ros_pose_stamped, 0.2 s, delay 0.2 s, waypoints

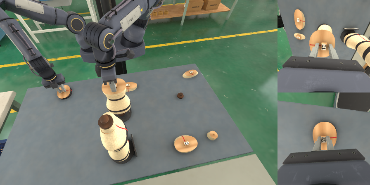R 336 -368 30, 0 0 -100, -21 98 0, 17. L 552 -2 264, 0 0 -100, 100 2 0, 34. Base. Camera 913 55 691, -58 9 -81, 17 99 -2
right_pose: {position: {x: 0.3364, y: -0.3685, z: 0.0301}, orientation: {x: -0.106, y: 0.994, z: -0.001, w: 0.001}}
right_gripper: {position: 0.0170}
left_pose: {position: {x: 0.5525, y: -0.0021, z: 0.2643}, orientation: {x: -0.701, y: -0.713, z: 0.001, w: 0.001}}
left_gripper: {position: 0.0340}
base: {forward: 0.0000, left: 0.0000, turn_left: 0.000}

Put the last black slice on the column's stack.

right_pose: {position: {x: 0.3364, y: -0.3685, z: 0.0421}, orientation: {x: -0.106, y: 0.994, z: -0.002, w: 0.002}}
right_gripper: {position: 0.0000}
left_pose: {position: {x: 0.5528, y: -0.0014, z: 0.2747}, orientation: {x: -0.702, y: -0.712, z: -0.002, w: -0.001}}
base: {forward: -0.0003, left: 0.0002, turn_left: 0.000}
